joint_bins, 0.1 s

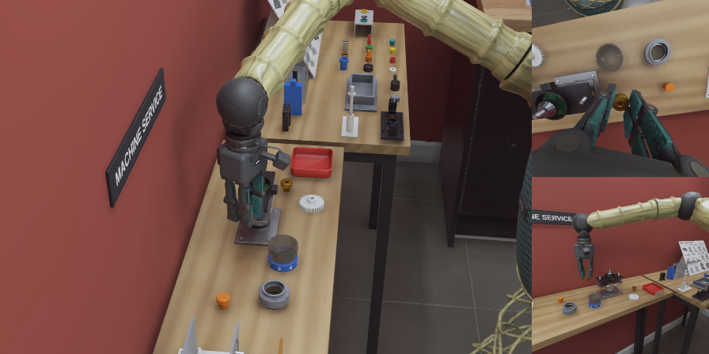R joints 118 16 68 92 -63 -78 -83, 731 89 133, 0 -1 -100, 48 88 -1, 23. Torso joints 497. Camera 585 1256 1002, 8 -83 -56, -100 -9 -1

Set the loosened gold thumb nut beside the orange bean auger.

129 122 122 125 131 134 165 31 128
